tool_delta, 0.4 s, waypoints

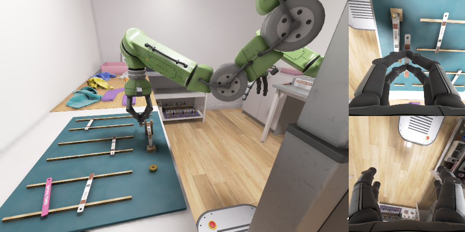R 385 234 738, 0 100 0, -89 0 -46, 126, tips 18 -74 147, 18 74 147, -18 74 147, -18 -74 147. L -126 269 541, -1 100 1, -97 -1 -23, 0, tips 18 5 146, 18 -7 146, -18 -7 146, -18 8 146. Base. Camera 370, 1 44 90, 100 -2 0

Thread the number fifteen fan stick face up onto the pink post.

R500500500500500500500 L539471499501501501500t500490495i500516492m500517492r500483492 B500500500
